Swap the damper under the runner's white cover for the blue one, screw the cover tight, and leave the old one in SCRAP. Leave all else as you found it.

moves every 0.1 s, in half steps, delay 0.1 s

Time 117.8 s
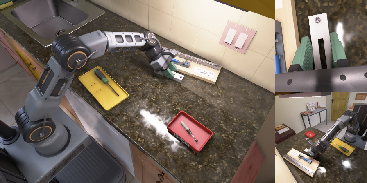C553 R537668398562571465451500413031e444602367

hold
R500500500500500500494
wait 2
R500484500
R501468501
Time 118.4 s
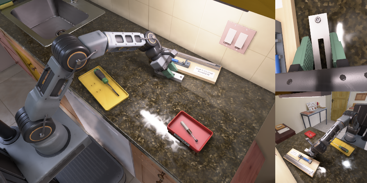C553 R538667398562571465451500413031e443602367

R504454504
R512452516
R526464538
R539480559
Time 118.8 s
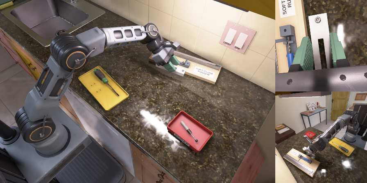C553 R539658401562571465451501413031e443602367

R539488564
R530490557
R518504538501498499500
R509520522
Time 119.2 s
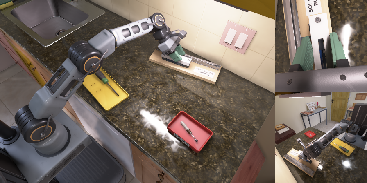C553 R547656414561571465451500413031e451616376

R502514509
R500504503
hold
hold
R501506501
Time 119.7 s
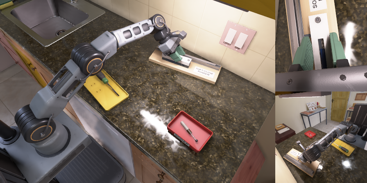C553 R547659415562571466451501413031e452620378

R501512501
R501510501
hold
hold
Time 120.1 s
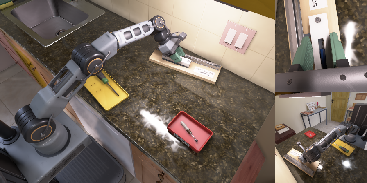C553 R548660416562571466451501413031e452620378

R499506501501502501500
R497512500
R500514500
R500512500
hold
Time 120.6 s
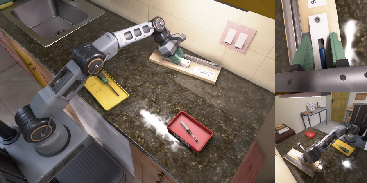C553 R547662416561571466451501413031e452621378

hold
hold
R500502500500500500511
hold
hold
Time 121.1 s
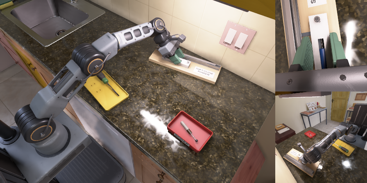C553 R547663416562571466451501413031e452621378

R500502500
hold
hold
hold
hold
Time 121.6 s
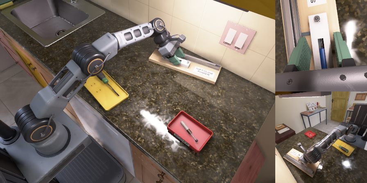C553 R547663416562571466451501413042e452621378

R500482500
R497464500501502501500
R489450502510508499500
R478446506519518494500
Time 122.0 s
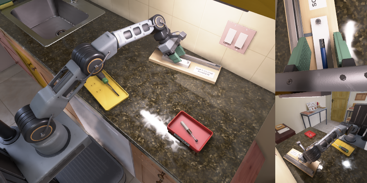C553 R547657416561572466448504415042e452619378

R463454509530532492500
R453466513540542491500
R447476513544548490500
R444482510544550490500
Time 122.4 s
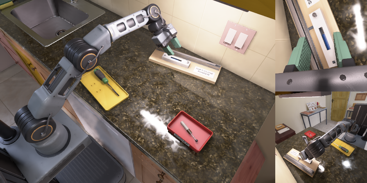C553 R538649418558576469430526433042e448614377

R443486505543552491500
R442488504541552492500
R440492502540554494500
R441494500539554492500
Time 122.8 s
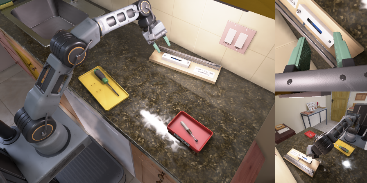C553 R524646420551582473414548484042e439602373

R439494498537556493500
R437494495536556495500
R437494492534556493500
R437494490533558495500
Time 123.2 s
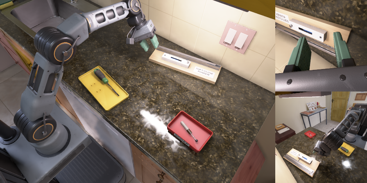C553 R512645419546585475419551528042e433596369

R435494488531560496500
R436496485531560496500
R433496482531560496500
R433496479529562496500
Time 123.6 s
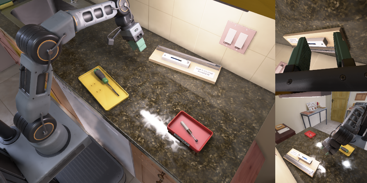C553 R497643416539589477444542571042e425590363

R435496478527562497500
R435498478524562497500
R435500475524562497500
R433502474523564498500
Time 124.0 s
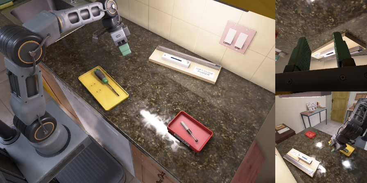C553 R480643410531593479492524597042e414583353

R434502471520564498500
R435506470520564498500
R435510470519564497500
R435514467517566498500
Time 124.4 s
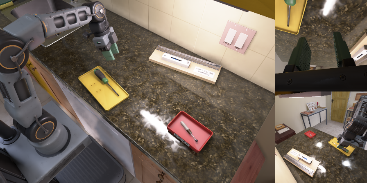C553 R466644403524595480540509591042e407580344

R439524468516564499500
R446532470513558499500
R462540478507542499500
R478542487503526500500
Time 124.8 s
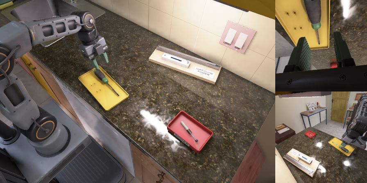C553 R455650398517597481572501569042e403579338

R490526495501512501500
R496508498
R500500500
hold
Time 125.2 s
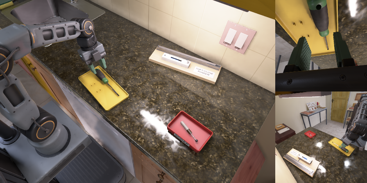C553 R453654396515597480578500563042e402579338

hold
hold
R500524506
R500548508
R500558506500502500500
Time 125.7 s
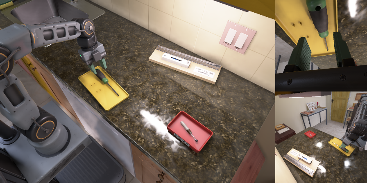C553 R453656397515597480578500563042e403579339

R500556503
R500544500
R500528500
R499514499
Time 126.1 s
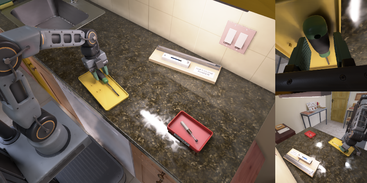C553 R452668398515597480578500562042e406580344

hold
hold
hold
hold
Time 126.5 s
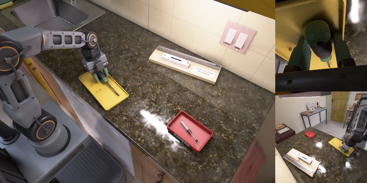C553 R452670398515597480578500562042e406580344

R501500499500500500460
R501500499500500500460
R501498501500500500460
hold
R500500500
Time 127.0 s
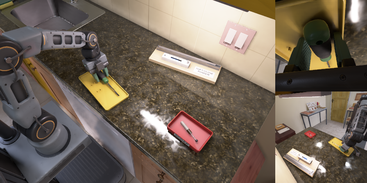C553 R453670398515597480578500562042e406580344

R499500499500500500465
hold
R500500500
hold
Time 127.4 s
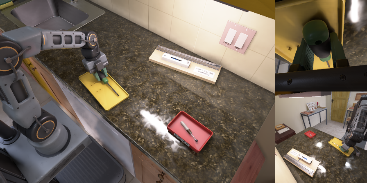C553 R452670397515597480578500562031e406580344

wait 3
R500484500
R501462501
R509440513507504502500
R521424529514512506500
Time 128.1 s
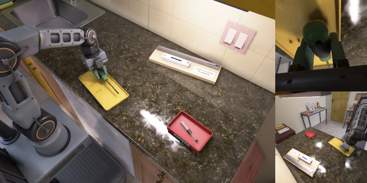C553 R453662399515597482579499561031e405580342

R540422550525520513500
R559428568533526516500
R575438575537528515500
R585446574542528514500
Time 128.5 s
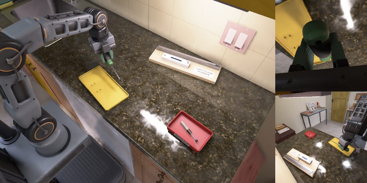C553 R465646413502600504589496545031e411581347

R594452569543528512500
R600456561542526511500
R608460551541524509500
R612462541539524508500
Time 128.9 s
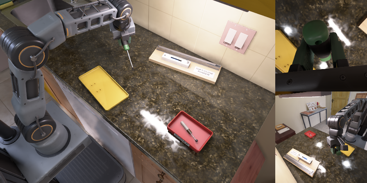C553 R487636426497594535597494525031e424586354

R616464530541526506500
R619464522541524506500
R621464509541522506500
R622466498542522505500
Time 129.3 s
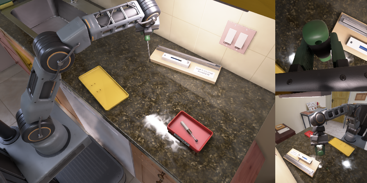C553 R514628431500579561600496505031e441595358

R620468484542520502500
R618472472541520501500
R614476457541518501500
R609478445541516501500
